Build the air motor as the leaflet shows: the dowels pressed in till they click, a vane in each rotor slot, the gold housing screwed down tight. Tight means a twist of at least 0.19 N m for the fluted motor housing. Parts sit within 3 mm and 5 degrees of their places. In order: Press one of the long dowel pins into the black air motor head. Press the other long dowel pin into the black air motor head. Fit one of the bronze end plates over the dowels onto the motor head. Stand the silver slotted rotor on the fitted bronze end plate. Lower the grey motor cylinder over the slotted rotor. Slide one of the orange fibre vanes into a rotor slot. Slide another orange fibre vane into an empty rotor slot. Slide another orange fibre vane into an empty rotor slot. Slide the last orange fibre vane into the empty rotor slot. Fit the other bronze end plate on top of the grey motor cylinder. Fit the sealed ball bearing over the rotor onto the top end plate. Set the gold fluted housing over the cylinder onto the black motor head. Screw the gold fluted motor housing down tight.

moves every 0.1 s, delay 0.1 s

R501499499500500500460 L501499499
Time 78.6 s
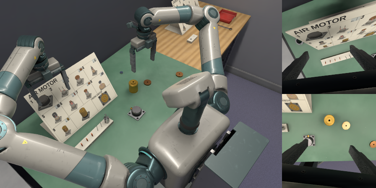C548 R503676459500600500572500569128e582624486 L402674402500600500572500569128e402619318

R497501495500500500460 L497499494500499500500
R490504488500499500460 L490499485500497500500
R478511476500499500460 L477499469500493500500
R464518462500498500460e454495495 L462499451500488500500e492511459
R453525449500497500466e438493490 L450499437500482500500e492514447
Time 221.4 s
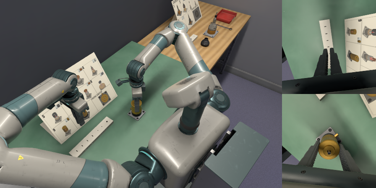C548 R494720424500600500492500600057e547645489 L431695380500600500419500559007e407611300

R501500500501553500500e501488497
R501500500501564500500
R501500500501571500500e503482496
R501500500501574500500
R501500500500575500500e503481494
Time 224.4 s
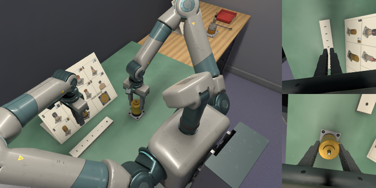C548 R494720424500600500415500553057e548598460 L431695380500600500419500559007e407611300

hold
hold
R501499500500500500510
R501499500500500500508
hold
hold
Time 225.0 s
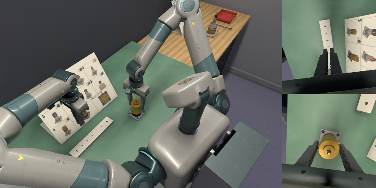C548 R494720424500600500416500554065e548598460 L431695380500600500419500559007e407611300

R501500500500494501500
R501500500500481501500
R501500500500464500500
R501499500500446500500
R501499500501434500500e502526525
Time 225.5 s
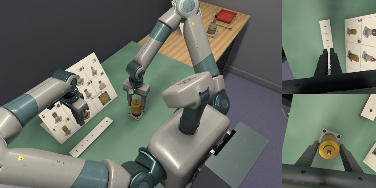C548 R494720424500600500406500533065e549600462 L431695380500600500419500559007e407611300

R502500500500427500500
R502500500500424500500
R501499500500424500500e502529524
R501499500500423500500
R501499500500423500500e500526519
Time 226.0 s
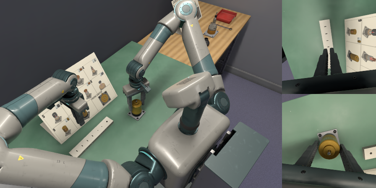C548 R494720424500600500420500440065e550611473 L431695380500600500419500559007e407611300

R501500499500423500500
R501500499500423500500e500526517
R501500500500423500500
R501499500500423500500e500524514
R501499500500423500500
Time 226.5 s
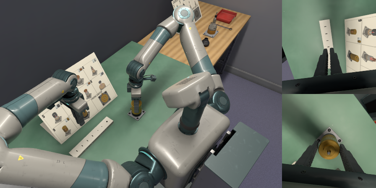C548 R494720424500600501512501401065e550621479 L431695380500600500419500559007e407611300

R501499500500423500500e499523512
R501500500500423500500
R501500500500423500500e499522510
R501500499500423500500
R501499499500423500500
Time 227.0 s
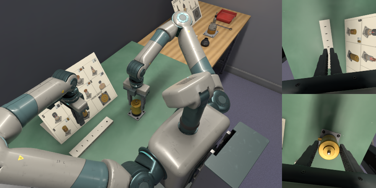C548 R494720424500600500592501460065e549630484 L431695380500600500419500559007e407611300

R501499499500423500500e498521508
R501500500500423499500
R501500500500423500500e498518506
R501500500500423500500
R501499500500423500500
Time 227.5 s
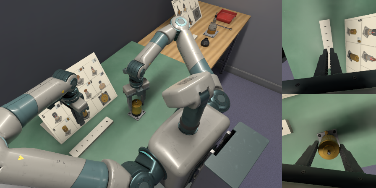C548 R494720424500600500581500559065e549638487 L431695380500600500419500559007e407611300

R501499500501423500500e496519505
R501499500501427500500
R501500499501436500500
R501500499500451500500e498510502
R501500499500470500500
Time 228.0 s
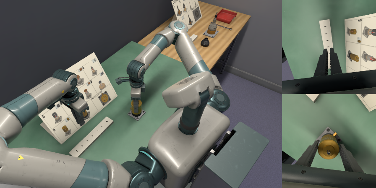C548 R494720424500600500497500600065e548645489 L431695380500600500419500559007e407611300

R501499500500485500460
R501499500500495500460
R501499500500499500460
R501499500500500500490
R501499500500507500490
R501499500500520500490
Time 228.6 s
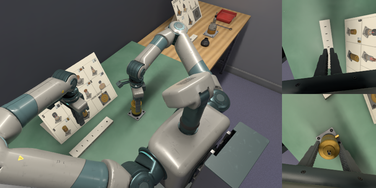C548 R494720424500600500478500597057e547646489 L431695380500600500419500559007e407611300

R501499500500539500500
R501499500500557500500e502489497
R501499500500570500500
R501499500500577500500e502482495
R501499500500580500500
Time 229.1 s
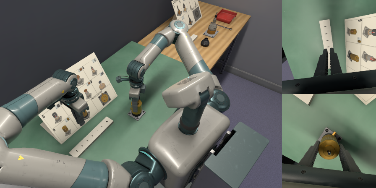C548 R494720424500600500529500596057e548643489 L431695380500600500419500559007e407611300

R501499500500581500500e502480494
R501499500500581500500
R501499500500581500500e503478492
R501499500500582500500
R501499500500582500500
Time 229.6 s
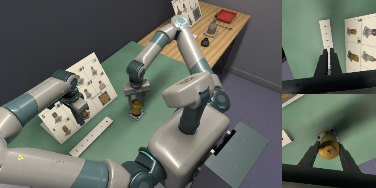C548 R494720424500600500598500519057e549635486 L431695380500600500419500559007e407611300

R501499500500582500500e502479491
R501499500500581500500
R501499500500581500500e502477489
R501499500500581500500
R501499500500582500500e501476487
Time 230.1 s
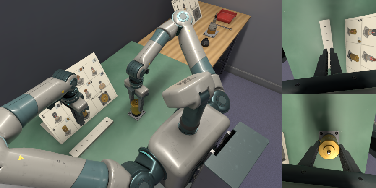C548 R494720424500600500562500421057e549627482 L431695380500600500419500559007e407611300

R501499500500582500500
R501499500500581500500
R501499500500581500500e500474484
R501499500500577500500
R501499500500568500500
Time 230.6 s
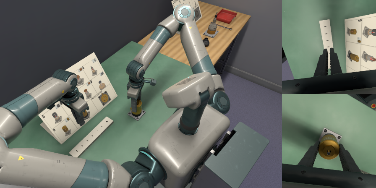C548 R494720424500600500458500409057e550617477 L431695380500600500419500559007e407611300

R501499500500558500500
R501499500500551500500
R501499500500545500500e498483486
R501499500500541500500
R501499500500535500500
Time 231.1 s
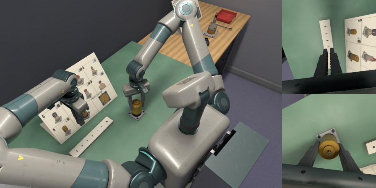C548 R494720424500600500405500468057e549609471 L431695380500600500419500559007e407611300

R501499500500530500500
R501499500500525500500
R501499500500519500500
R501499500500514500500
hold
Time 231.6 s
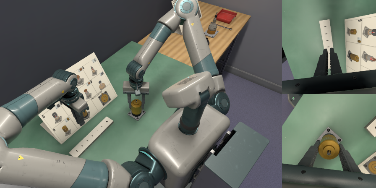C548 R494721424500600500400500507057e549605467 L431695380500600500419500559007e407611300

hold
hold
hold
R501499500500501500510
R501499500500501500508
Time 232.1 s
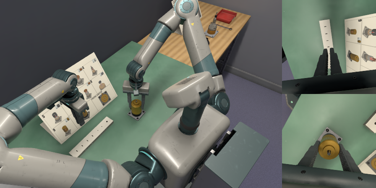C548 R494721424500600500401500514057e549604466 L431695380500600500419500559007e407611300

hold
hold
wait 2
R501489500
R501478500
R501461500
